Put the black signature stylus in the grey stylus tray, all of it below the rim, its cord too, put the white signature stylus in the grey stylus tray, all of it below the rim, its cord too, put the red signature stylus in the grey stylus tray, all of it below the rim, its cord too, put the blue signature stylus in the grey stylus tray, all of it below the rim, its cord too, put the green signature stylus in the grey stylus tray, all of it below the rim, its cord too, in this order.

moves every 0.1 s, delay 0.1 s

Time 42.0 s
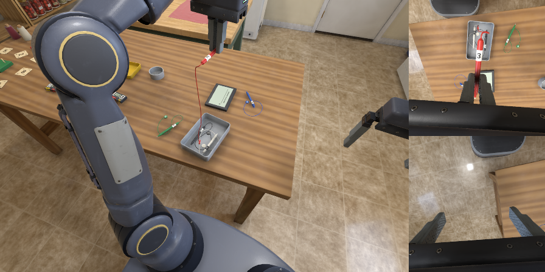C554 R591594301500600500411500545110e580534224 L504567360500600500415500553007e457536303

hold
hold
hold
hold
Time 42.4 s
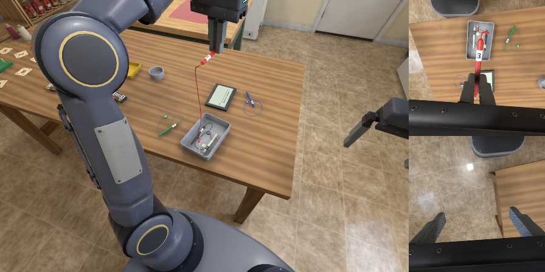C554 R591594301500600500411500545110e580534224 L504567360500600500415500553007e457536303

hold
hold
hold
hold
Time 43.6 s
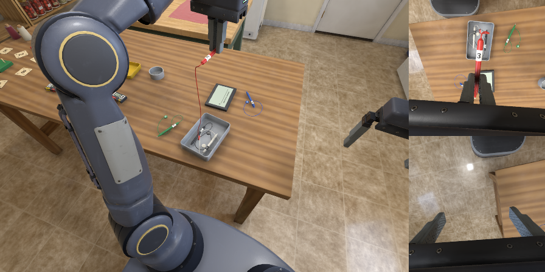C554 R591594301500600500411500545110e580534224 L504567360500600500415500553007e457536303

hold
hold
hold
hold
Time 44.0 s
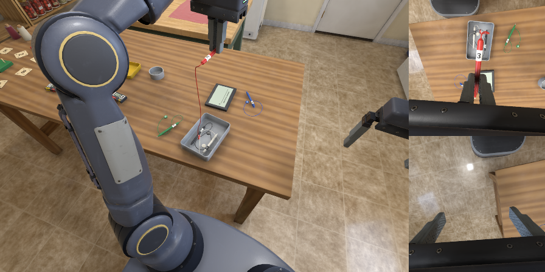C554 R591594301500600500411500545110e580534224 L504567360500600500415500553007e457536303

hold
hold
hold
L499508498
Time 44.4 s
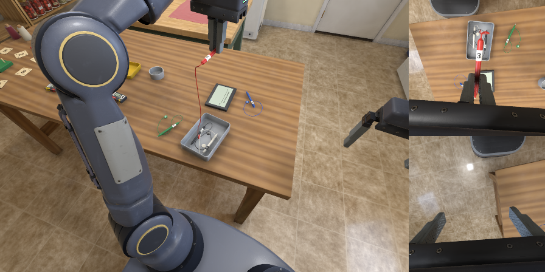C554 R591594301500600500411500545110e580534224 L504567360500600500415500553007e457536303

L500518499
L502528502
L507535506
L514534515
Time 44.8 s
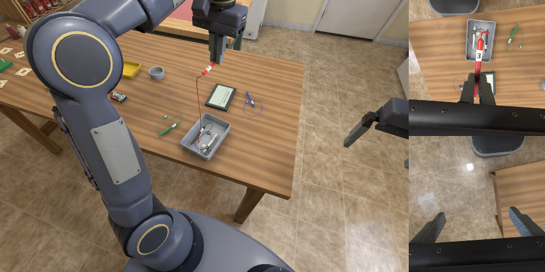C554 R591594301500600500411500545110e580534224 L505579361500600500415500553007e456536303

L522533525e517510524
L525531530
L523530531
L521532529
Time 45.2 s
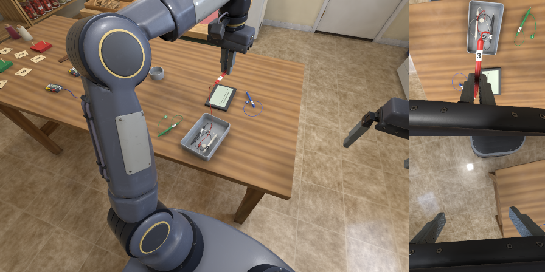C554 R591594301500600500411500545110e580534224 L516593374500600499415500553007e465541315

L516536524
L505542515
L493545505
L483544497
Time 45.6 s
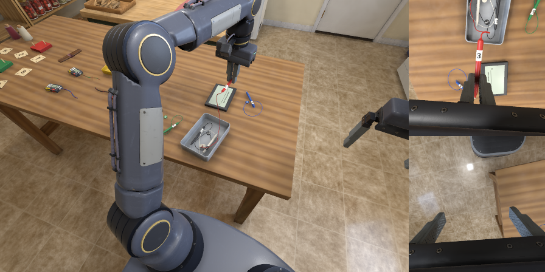C554 R591594301500600500411500545110e580534223 L518612381500600500415500553007e469546321

L477543492
L474537484
L473533474
L475529467
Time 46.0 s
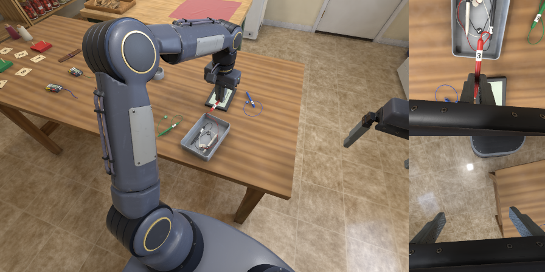C554 R591594301500600500411500545110e580534223 L508629374500600500415500553007e461543317

L478528464
L482525466
L484525469
L489525476
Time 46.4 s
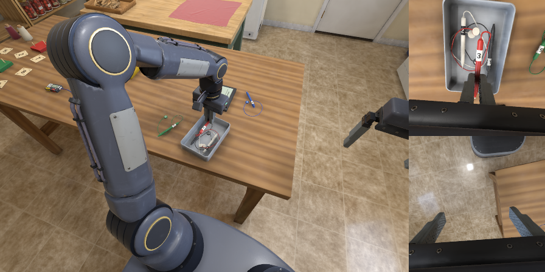C554 R591594301500600500411500545110e580534224 L500641360500600500415500553007e455540312

L494524484
L497521492
L499517497
L500512499
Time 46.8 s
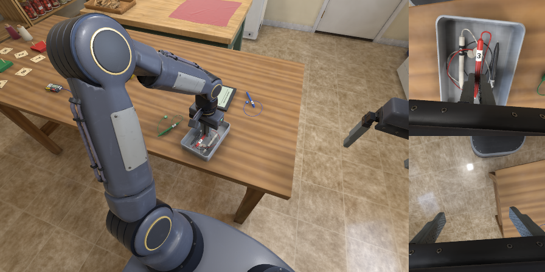C554 R591594301500600500411500545110e580534224 L498651356500600500415500553007e456541314

L500508500
hold
hold
hold
